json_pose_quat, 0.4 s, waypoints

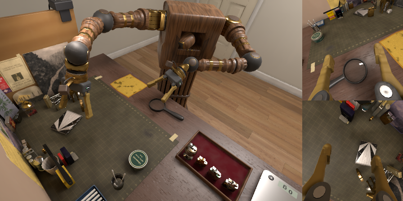R 627 -525 115, 33 -14 -94, -39 -92 0, 100. L 475 -214 85, 47 -75 -46, -85 -53 0, 100. Camera 1036 -308 593, -70 9 -71, 4 99 9
{"right": {"position": [0.627, -0.525, 0.115], "rotation": [0.036, 0.964, -0.195, 0.176], "gripper": 0.100}, "left": {"position": [0.475, -0.214, 0.085], "rotation": [0.253, 0.747, -0.412, 0.456], "gripper": 0.100}}

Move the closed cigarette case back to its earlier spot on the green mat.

{"done": true}
